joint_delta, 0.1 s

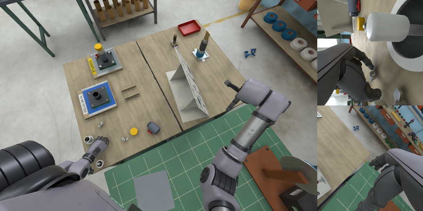R joints 35 -9 87 158 94 -166, 621 -128 317, -13 -4 -99, 94 -33 -11, 96, tips 15 -12 123, 26 105 124, 5 106 125, -16 106 122, -40 102 103. L joints -53 22 78 -137 -32 114, 94 398 18, 33 65 -69, -90 43 -3, 29, tips 15 -15 124, 23 -75 126, 5 -43 74, -11 -40 66, -27 -38 59. Torso joints 656. Base. Camera 206 32 924, 30 21 -93, 57 -82 0

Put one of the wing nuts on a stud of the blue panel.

Rt500500500i500500500r500500500 L503498500502504496497t500496500i500501500m500500500r500500500l500500501 B500500500
